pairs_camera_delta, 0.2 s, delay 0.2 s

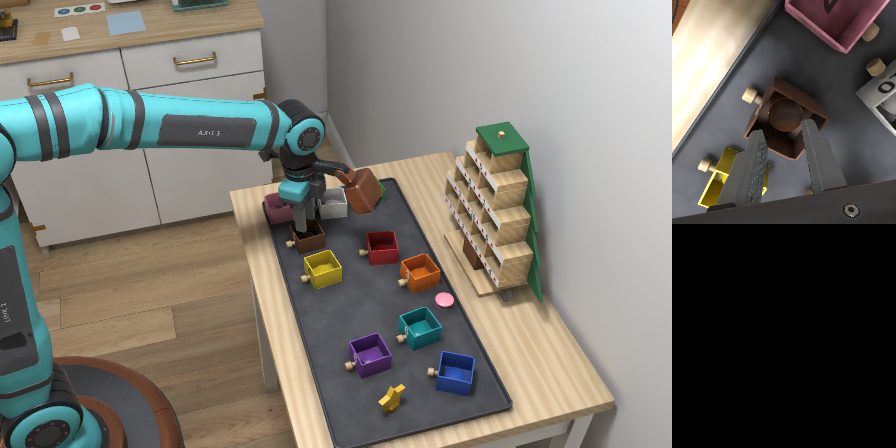R -62 -9 1452, 4 74 67, 39 -63 67, 30. Camera 1050, -1 -73 -68

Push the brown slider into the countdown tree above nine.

position x=-30 y=-5 z=-19 rotation rx=-4.2 ry=-2.2 rz=-35.1 grip=-6
